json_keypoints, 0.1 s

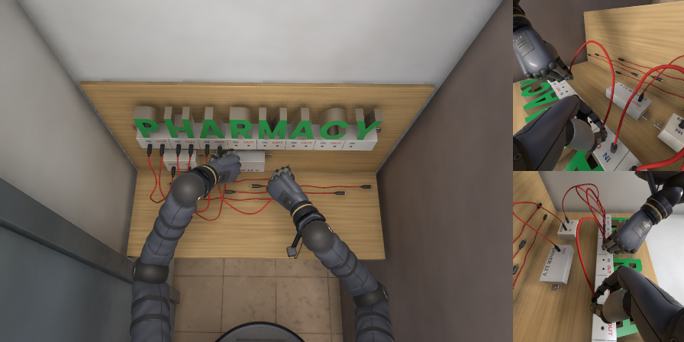R 600 -49 281, 82 -17 -55, 36 90 26, 1, tips 14 35 125, 17 57 126, 7 45 63, -10 43 56, -22 42 51. L 640 125 301, 81 22 -54, 0 93 38, 0, tips 17 -38 124, 17 -56 125, 6 -43 70, -10 -40 62, -21 -39 55. Base. Camera 190 21 1287, 39 0 -92, 2 -100 0
{"right": {"points": [502.6, -29.5, 347.6, 596.7, -58.8, 278.5, 604.2, -40.1, 283.8], "thumb": [14.2, 35.3, 124.7], "index": [16.7, 57.2, 126.1], "middle": [6.6, 45.1, 63.1], "ring": [-10.0, 43.2, 55.8], "little": [-21.9, 42.0, 50.7]}, "left": {"points": [542.2, 98.3, 365.9, 639.9, 133.9, 305.3, 639.9, 115.4, 297.7], "thumb": [16.6, -37.7, 123.7], "index": [16.7, -55.7, 124.6], "middle": [6.4, -43.4, 69.6], "ring": [-9.9, -40.0, 61.5], "little": [-21.1, -39.0, 55.1]}, "base": [0.0, 0.0, 0.000]}

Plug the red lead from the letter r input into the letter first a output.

{"right": {"points": [504.9, -29.2, 346.5, 599.1, -58.2, 277.2, 606.3, -40.2, 282.4], "thumb": [16.5, 46.3, 121.6], "index": [17.4, 47.2, 123.0], "middle": [6.5, 45.2, 63.0], "ring": [-10.4, 42.7, 56.0], "little": [-21.5, 42.0, 50.7]}, "left": {"points": [548.7, 99.7, 363.9, 646.5, 135.5, 303.4, 646.5, 116.9, 295.8], "thumb": [15.1, -42.8, 121.8], "index": [17.0, -51.6, 123.5], "middle": [6.3, -43.3, 67.1], "ring": [-9.9, -41.1, 60.0], "little": [-20.9, -40.1, 54.6]}, "base": [0.2, 0.0, 0.000]}
